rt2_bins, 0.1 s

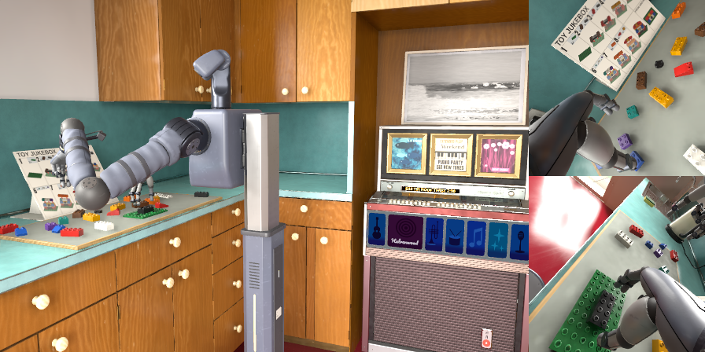R 408 7 68, -5 0 -100, 0 100 0, 77, tips 15 0 124, 23 93 125, 6 92 125, -10 42 59, -22 40 53. L 485 301 167, -1 1 -100, -90 43 1, 80, tips 15 0 126, 24 -95 126, 6 -97 125, -10 -40 65, -21 -39 59. Base. Camera -809 1490 413, 42 -90 -13, -91 -42 -1

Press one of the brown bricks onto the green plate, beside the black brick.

0 141 116 130 128 126 117 46 128 128 128 128 128 128 128 128 128 128 128 128 128 128 128 144 110 117 128 128 109 30 128 128 128 128 128 128 128 128 128 128 128 128 128 128 128 128 128 128
